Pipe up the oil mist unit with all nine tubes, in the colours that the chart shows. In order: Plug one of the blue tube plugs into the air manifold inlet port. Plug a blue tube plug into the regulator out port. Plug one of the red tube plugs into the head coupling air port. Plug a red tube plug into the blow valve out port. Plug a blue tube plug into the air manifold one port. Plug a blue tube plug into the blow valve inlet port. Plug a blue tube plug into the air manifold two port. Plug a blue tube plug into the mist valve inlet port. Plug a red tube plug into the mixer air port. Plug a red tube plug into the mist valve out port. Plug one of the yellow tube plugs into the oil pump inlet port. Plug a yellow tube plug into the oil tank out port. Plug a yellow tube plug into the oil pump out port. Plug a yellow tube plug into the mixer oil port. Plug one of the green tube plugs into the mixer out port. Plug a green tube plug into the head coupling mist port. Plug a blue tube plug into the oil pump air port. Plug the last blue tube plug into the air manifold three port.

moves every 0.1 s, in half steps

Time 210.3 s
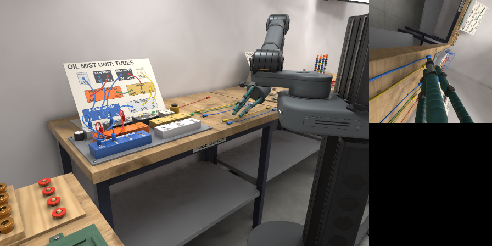C520 R562584516432549446535457417028e604490542

hold
R500500500500500497500
hold
hold
R482506483
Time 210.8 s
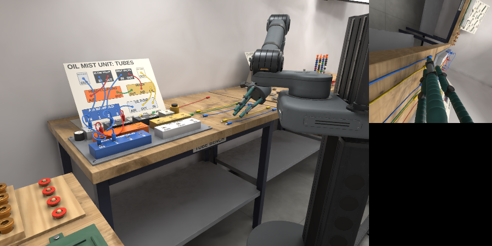C520 R562584516432550447534457416028e605490541

R466514468
R460518463500502500500
R466516468
R477514480
R487514490
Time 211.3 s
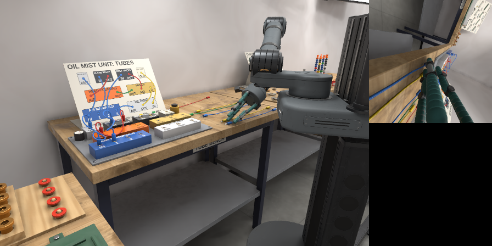C520 R553588508432550447533457416028e601493540

R495510496
R500508500
hold
hold
R503506500502498499494
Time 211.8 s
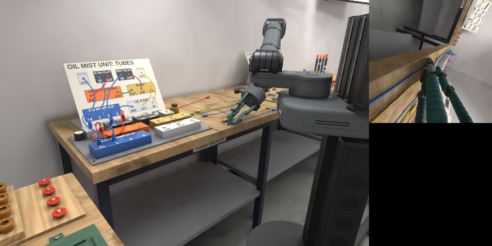C520 R553589508431549447533457416028e600494540

R501506502502498499490
R501508502
R503506500499500498496
hold
R503504500
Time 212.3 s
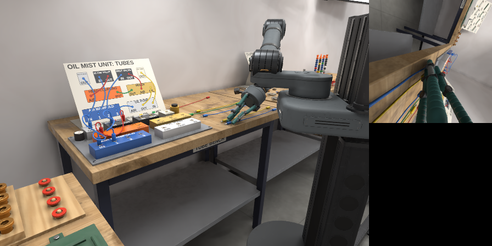C520 R553590508431549447533456416019e601495541

hold
R503504500502500499491
R503504500502500499491
R503506500500498497491
R503504500500498497492
R502504499502500499492
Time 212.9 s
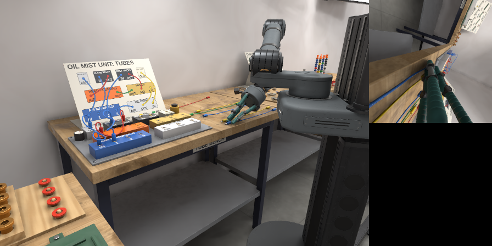C520 R553590508431549447534456416016e601495541

R502504499502500499492
hold
hold
hold
hold
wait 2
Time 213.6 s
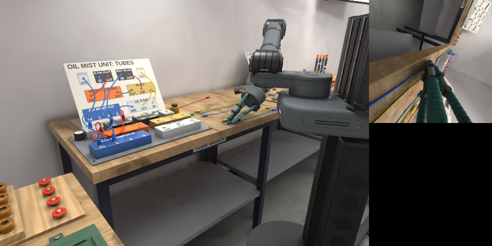C520 R553590508431549447533457416015e601495541

R502488499
R499470498
R495446496
R494434495
R496454495
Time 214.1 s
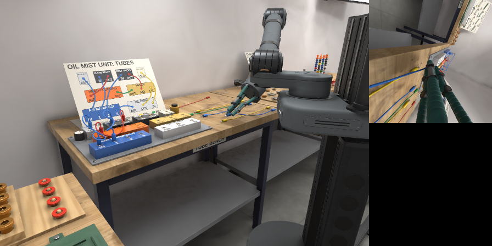C520 R552579507432551448533457416015e598485535

R499482498
hold
hold
hold
R500460500508500491500
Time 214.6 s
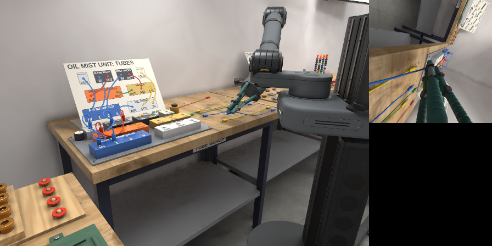C520 R552577507432551447533457416015e597483535

R501420502516498485500
R502400499521496482500
R500396500520496483500
R501394502517498482500
R500394500517498482500
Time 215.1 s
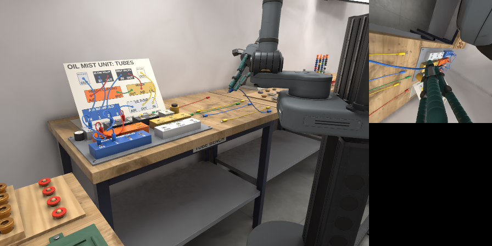C520 R553550508444573459527469409015e582458500

R500394500518496484500
R500394500518496484500
R501394502517496482500
R500394500517496482500
R496400491521494482500e491502434
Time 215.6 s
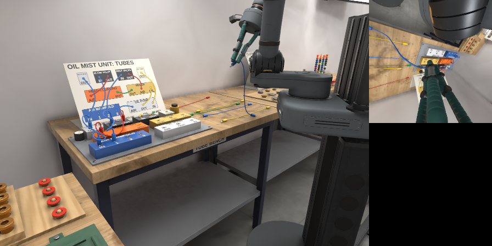C520 R553521508460588475525484404015e574455470

R489406478524492479500e495498434
R479424458524490479500e505498426
R474444445526486478500e517500420
R467466432527484480500e533502413
R460482420527482482500e545500414
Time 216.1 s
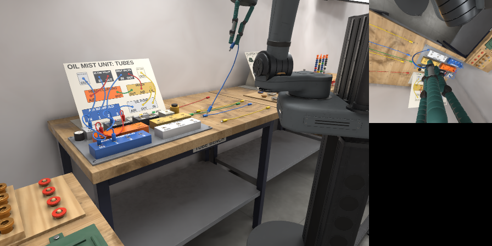C520 R546505495481598494534501406015e577455449

R457496409527482482500e557496425
R457502405527482482500e555496444
R453506407528480484500
R452508406527478482500
R452508406525480484500
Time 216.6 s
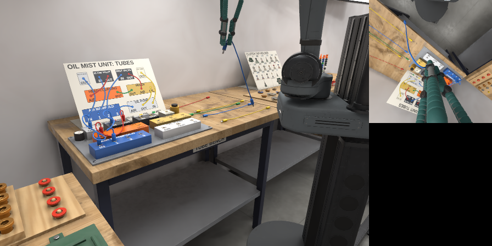C520 R534506469497598518552517416015e588454437

R452508406524480485500
R457510409524478485500
R458514414522474486500
R461520424518472487500
R465524434516470488500
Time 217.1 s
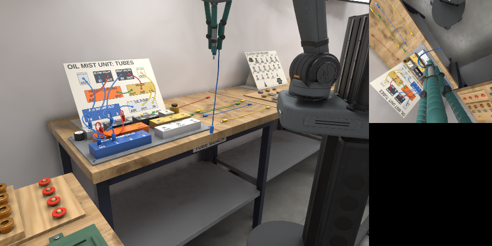C520 R523510447504592539572524435015e577457429

R471528444513466490500
R477532452511464494500
R484536465505464496500
R486538475503462498500
R488540481500462497500
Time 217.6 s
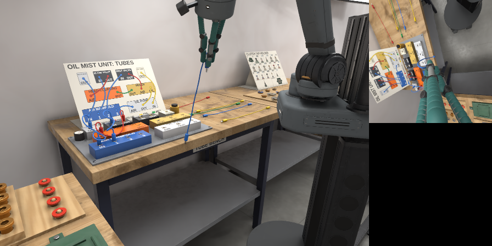C520 R517519436494588547591524465015e576459422

R490540483499462498500
R491538482499462498500
R491538482502462499500
R491540482502462499500
R491540482500462497500
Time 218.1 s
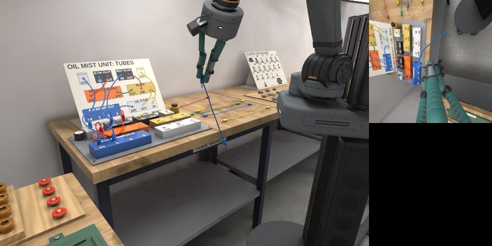C520 R514529432482588544597522496015e583458420

R491540482499462498500
R491540482499464498500
R490538480500464497500
R490538480500462497500
R490540483502462499500
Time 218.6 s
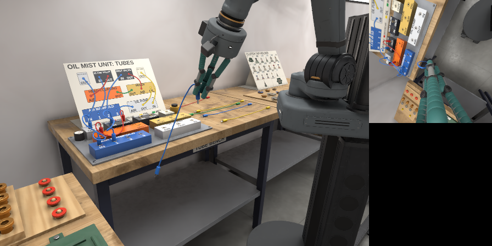C520 R511541426469588536592519533015e586458420

R488538484502462499500
R483538488500462497500
R478538491499464498500
R476534498499468498500
R474528502499470498500
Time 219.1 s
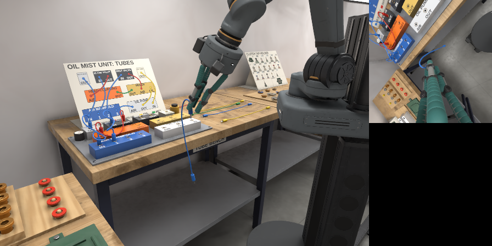C520 R506551423461589525577517562015e585458421

R472524506499474498500
R473520508499478498500
R484512505500488500500
R496504501500496500500
hold
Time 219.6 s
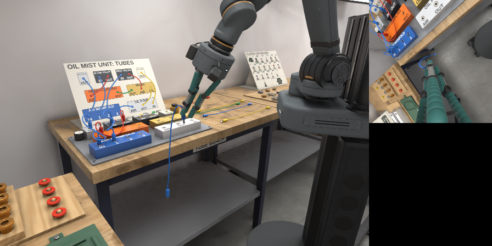C520 R501555424459589519568516571015e581458423

hold
hold
R485510506500490500500
R470518513499480498500
R460522517499478498500
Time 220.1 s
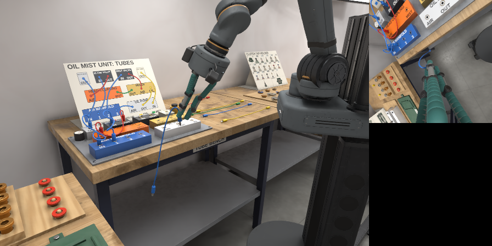C520 R497557426458589516562516577015e578458424

R457520519499478498500
R457520522497476500500
R452520526497476500500
R449520528497478500500
R446518528497478500500
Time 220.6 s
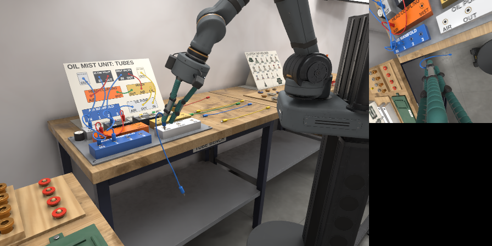C520 R485563433457590506545515588015e564460431

R446514528497480500500
R440508530497482502500
R428500534494484505500
R416492538493488508500
R409494538492494509500
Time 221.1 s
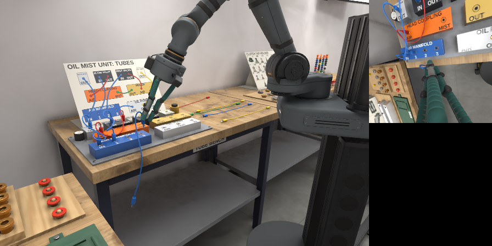C520 R466564442455589497532519593015e548462444

R414502532491498512500
R439522518
R469538506
R489528498
hold
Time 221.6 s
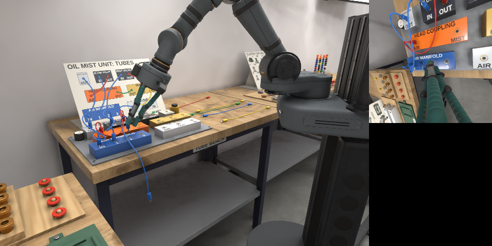C520 R454570446451587494530524592015e536468450

hold
hold
hold
hold
hold
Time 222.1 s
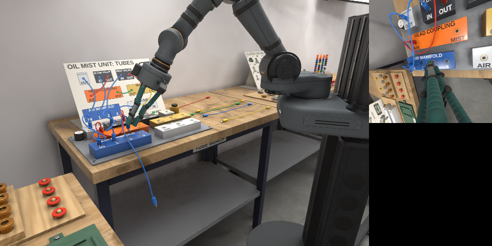C520 R455570445451587494530524592015e536467450

hold
hold
hold
hold
hold
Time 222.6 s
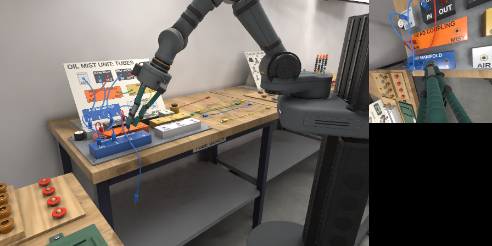C520 R455570445451587494530524592015e536467450

hold
hold
hold
hold
hold
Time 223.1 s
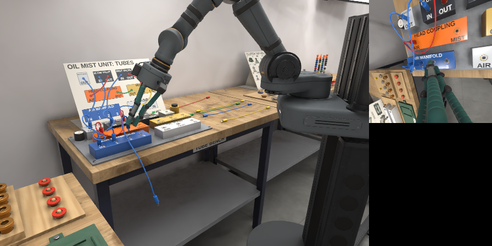C520 R455570445451587494530524592015e536467450

hold
R499510496
R498520491
R497520492
R498516497
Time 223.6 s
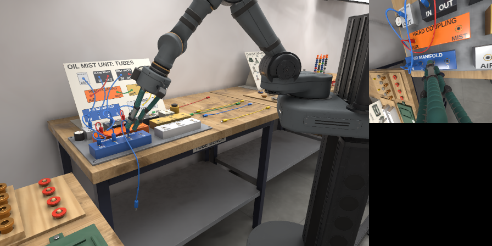C520 R454573444451587494530524592015e534469449

R498512501
R500510503
R500510500
R500510500
hold
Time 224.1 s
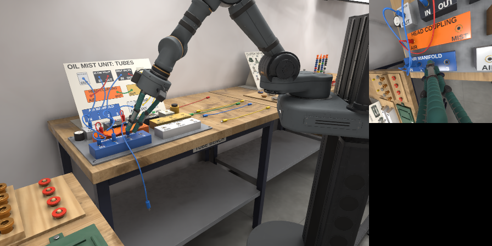C520 R454575444450587494530524592015e532470450

hold
hold
hold
R500510500499496498500
R500516500499492498500
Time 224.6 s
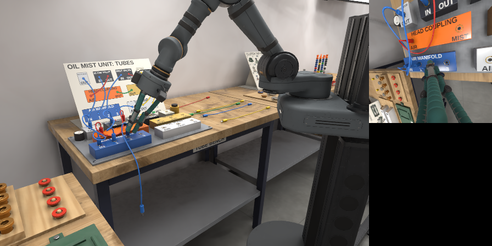C520 R454576444451587492528524593015e532470451

R498520501499488498500
R502520503500484497500
R502522503500478497500
R504526505502476496500
R504528505501476494500
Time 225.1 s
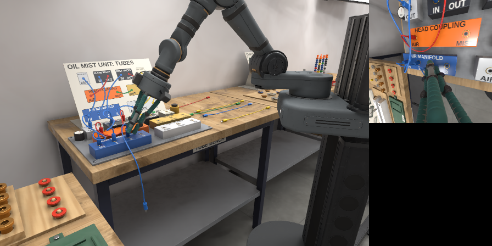C520 R454577445451586485513524596015e529471462

R502528503500476493500
R502520503499480496500e488512521
R502520503500486497500e489510508
Re491508502
hold
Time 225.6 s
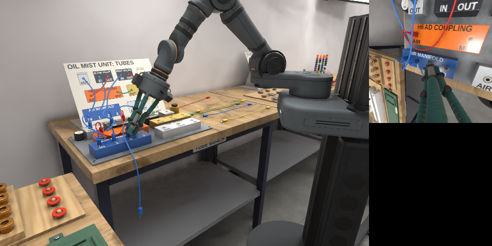C520 R454578445453586477499525597015e528473469

hold
hold
hold
R501508502
R500498500
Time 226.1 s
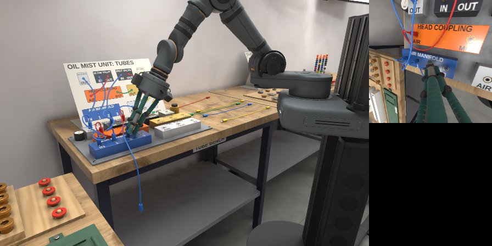C520 R454578445455586477499525597015e528472468

R500496500502500496500
hold
hold
hold
hold
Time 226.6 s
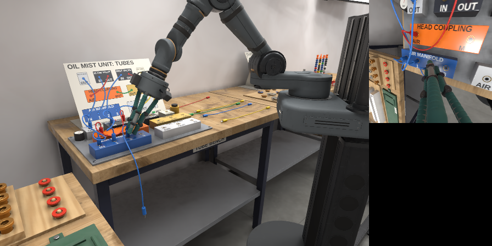C520 R454578445456587478499524597015e528472467

hold
hold
hold
hold
hold
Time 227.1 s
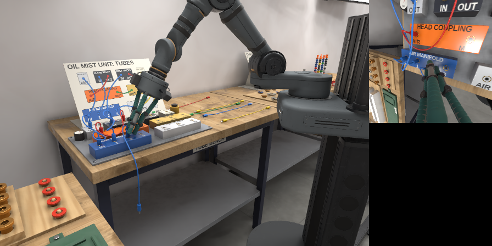C520 R454578445456587478499524597015e528472467

hold
hold
hold
hold
hold
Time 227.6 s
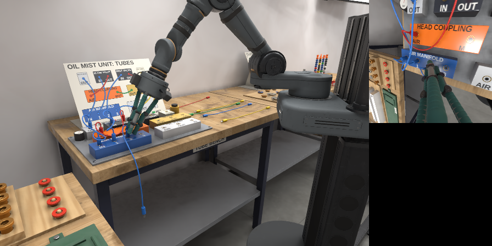C520 R454578445456587478499524597015e528472466

hold
hold
hold
hold
hold
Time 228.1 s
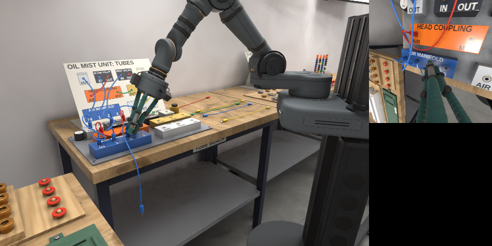C520 R454578445456587478499524597015e528472466

hold
hold
hold
R500496500500500500510
R500496500500500500508
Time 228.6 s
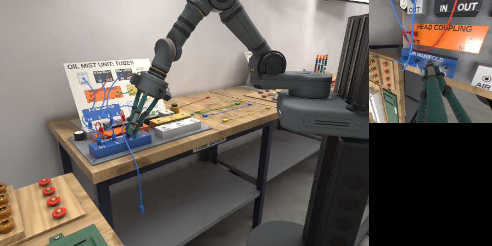C520 R454577445456587478499524597018e528472466

hold
hold
R501502502500500500509
R508484504
R522458509500500500532
